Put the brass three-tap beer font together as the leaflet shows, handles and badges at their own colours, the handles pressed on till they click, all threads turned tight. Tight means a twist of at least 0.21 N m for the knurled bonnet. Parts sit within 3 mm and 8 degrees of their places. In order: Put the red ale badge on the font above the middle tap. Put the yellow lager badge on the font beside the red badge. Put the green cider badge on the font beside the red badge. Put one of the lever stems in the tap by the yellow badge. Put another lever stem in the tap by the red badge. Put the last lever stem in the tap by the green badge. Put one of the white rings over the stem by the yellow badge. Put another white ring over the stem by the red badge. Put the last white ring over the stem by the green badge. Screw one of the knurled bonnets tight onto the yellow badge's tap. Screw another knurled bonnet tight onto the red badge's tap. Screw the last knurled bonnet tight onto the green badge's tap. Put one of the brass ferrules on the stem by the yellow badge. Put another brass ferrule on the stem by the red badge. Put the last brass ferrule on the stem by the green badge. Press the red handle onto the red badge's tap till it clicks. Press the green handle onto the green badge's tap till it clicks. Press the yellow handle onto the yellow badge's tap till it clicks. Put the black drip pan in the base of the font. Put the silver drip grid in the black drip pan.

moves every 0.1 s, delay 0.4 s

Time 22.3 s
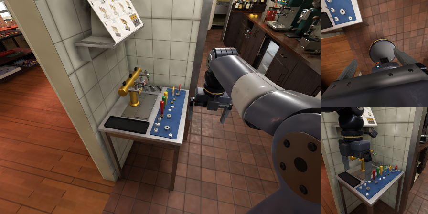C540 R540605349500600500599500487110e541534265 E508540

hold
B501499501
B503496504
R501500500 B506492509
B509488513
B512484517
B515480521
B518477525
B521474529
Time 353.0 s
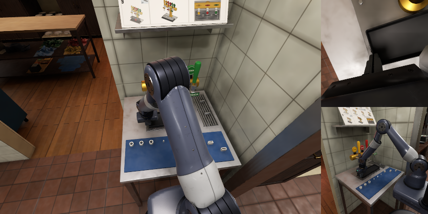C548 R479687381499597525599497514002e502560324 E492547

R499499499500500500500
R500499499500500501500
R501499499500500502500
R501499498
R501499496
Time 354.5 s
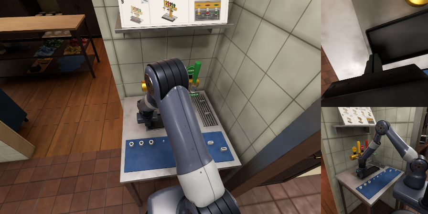C548 R478689379498598519599500514002e502562325 E492547

hold
R502499500
hold
R502499500
hold
hold
R502499499500500500520
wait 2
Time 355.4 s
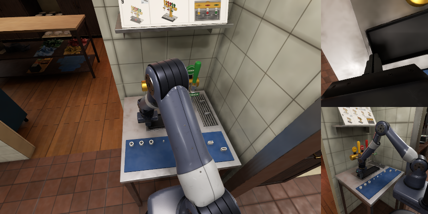C548 R479689380498599517599500514002e502562326 E492547

hold
hold
hold
hold
hold
hold
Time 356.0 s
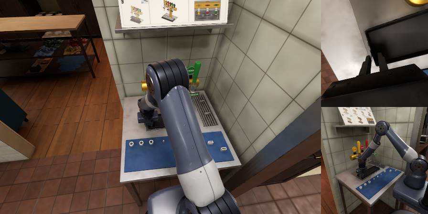C548 R479689380498599517599500514022e502562326 E492547

hold
R500499499
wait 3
R501495498
R502489497500501500508
R506482494502504500500
R512479491503507500500
R520481489504512500500
R527485489504515500500
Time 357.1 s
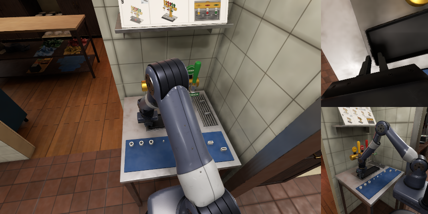C548 R479689379498599517599500514022e502562326 E492547

R533490491504517500500
R538494494503518500500
R543498495501518500500
R545499497500518500500
R546500499500518500500
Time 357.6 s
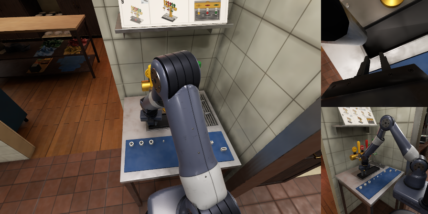C548 R487680375501597522600499497030e507553319 E492547

R548501500499518500500
R549502501499518500500
R549502501499518500500
R549502502500518500500
R549501504500518500500
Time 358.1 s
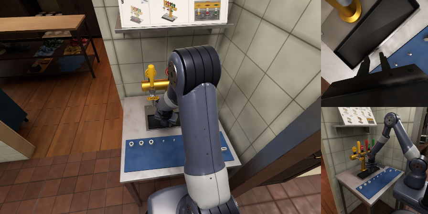C548 R512678374509597523592500462030e519549318 E492547

R549501506499518500500
R548501507499518501500
R547502507500517501500
R545502509500517500500
R544501512500517500500
